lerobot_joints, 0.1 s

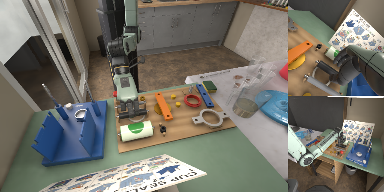R joints 43 5 102 11 -72 -18, 496 -316 865, 0 0 -100, 90 -43 0, 40, tips 20 26 149, 30 85 150, 8 86 150, -13 48 80. Torso joints 720. Camera 851 -519 1328, -57 44 -69, 62 79 -1
{"j1.pos": 43.5, "j2.pos": 4.7, "j3.pos": 102.1, "j4.pos": 11.5, "j5.pos": -71.5, "j6.pos": -18.4, "grip.pos": 35, "thumb_x.pos": 19.7, "thumb_y.pos": 26.1, "thumb_z.pos": 148.5, "index_x.pos": 30.4, "index_y.pos": 85.3, "index_z.pos": 150.1, "middle_x.pos": 8.1, "middle_y.pos": 85.8, "middle_z.pos": 149.7, "ring_x.pos": -13.4, "ring_y.pos": 48.0, "ring_z.pos": 79.8, "t1.pos": 720.2}

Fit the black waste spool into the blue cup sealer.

{"j1.pos": 43.6, "j2.pos": 4.3, "j3.pos": 99.5, "j4.pos": 11.8, "j5.pos": -68.5, "j6.pos": -19.2, "grip.pos": 34, "thumb_x.pos": 19.8, "thumb_y.pos": 27.1, "thumb_z.pos": 148.5, "index_x.pos": 30.4, "index_y.pos": 84.6, "index_z.pos": 150.1, "middle_x.pos": 8.2, "middle_y.pos": 85.3, "middle_z.pos": 149.7, "ring_x.pos": -13.4, "ring_y.pos": 48.0, "ring_z.pos": 79.9, "t1.pos": 720.2}
